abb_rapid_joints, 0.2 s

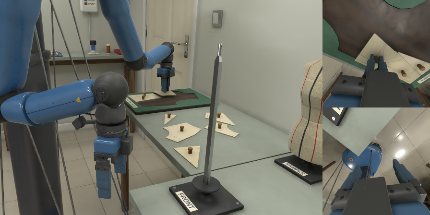R joints 8 -27 137 0 -110 -8, 260 -240 73, 0 0 -100, 0 -100 0, 94. L joints 75 26 74 0 -100 -108, 216 708 47, 0 0 -100, -55 -83 0, 14. Torso joints 658. Base. Camera 470 -786 456, -17 93 -32, 98 19 3
T_ROB_R: MoveAbsJ [7.8,-26.6,136.9,0.0,-110.2,-7.8], vmax, fine, tool0;
T_ROB_R: g_MoveTo 94.0;
T_ROB_L: MoveAbsJ [74.6,26.0,73.9,0.0,-100.0,-108.1], vmax, fine, tool0;
T_ROB_L: g_MoveTo 13.7;
Set_torso [658.1];
Set_base [0.0,0.0,0.0];

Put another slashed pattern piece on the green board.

T_ROB_L: MoveAbsJ [74.5,26.0,73.8,0.0,-99.9,-108.0], vmax, fine, tool0;
T_ROB_L: g_MoveTo 0.0;
Set_base [0.1,-0.1,0.0];
